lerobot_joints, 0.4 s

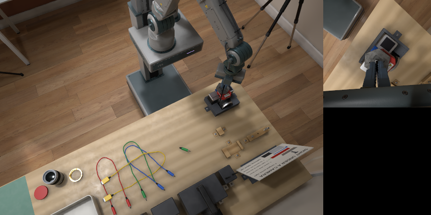R joints -5 17 7 108 -2 55 60, 509 89 988, 1 1 -100, 74 68 1, 4. Torso joints 476. Base. Camera 820 -374 1841, -37 17 -91, 46 89 -2
{"j1.pos": -5.3, "j2.pos": 17.0, "j3.pos": 6.7, "j4.pos": 107.7, "j5.pos": -1.8, "j6.pos": 55.0, "j7.pos": 60.0, "grip.pos": 4, "t1.pos": 475.9, "forward.pos": 0.0, "left.pos": 0.0, "turn_left.pos": 0.0}

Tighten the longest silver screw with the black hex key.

{"j1.pos": -2.3, "j2.pos": 16.7, "j3.pos": 10.0, "j4.pos": 107.5, "j5.pos": -2.5, "j6.pos": 55.6, "j7.pos": 40.8, "grip.pos": 0, "t1.pos": 475.9, "forward.pos": 0.1, "left.pos": 0.0, "turn_left.pos": 0.0}
